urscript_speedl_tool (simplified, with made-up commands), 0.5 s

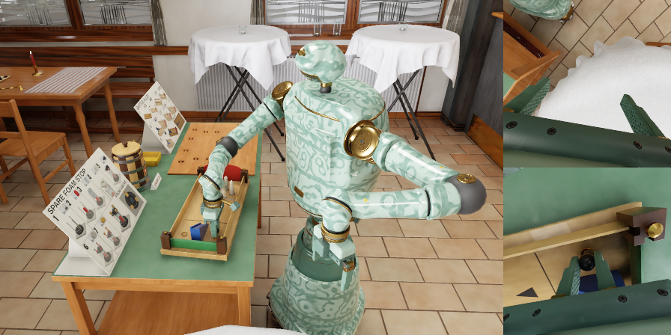R -146 887 1063, -1 100 0, -16 -1 -99, 23. L 194 743 724, 0 100 0, 46 0 -89, 110. Base. Camera 942, -1 51 86, 100 2 0

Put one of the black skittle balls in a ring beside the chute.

right: speedl(in_tool([0.000, 0.002, 0.015, 0.00, 0.00, 0.00]), a=5)
right: rq_move(255)
left: speedl(in_tool([0.000, 0.000, 0.000, 0.00, 0.00, 0.00]), a=5)
left: rq_move(0)
set_base([0.000, 0.000, 0.000])
